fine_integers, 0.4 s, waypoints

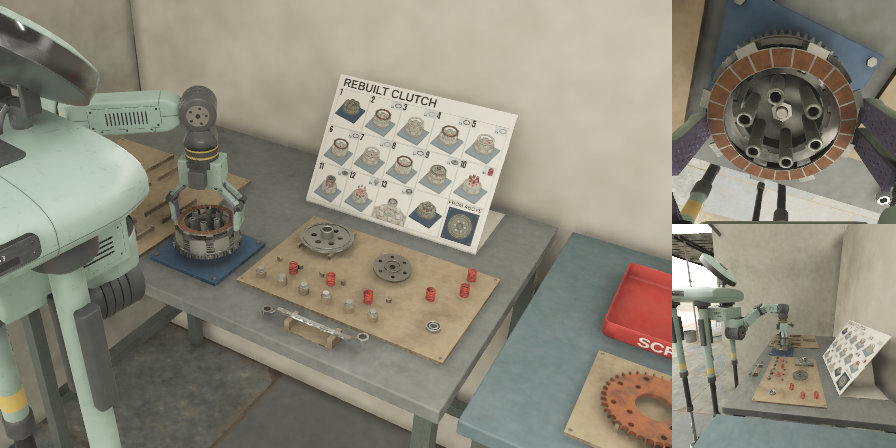R 550 95 70, 0 0 -100, 48 -88 0, 118. Base. Camera -301 -855 856, 68 50 -53, 61 -79 3
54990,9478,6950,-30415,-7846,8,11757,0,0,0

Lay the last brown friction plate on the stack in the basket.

55001,9492,6391,-30420,-7840,-22,12000,-4,1,0
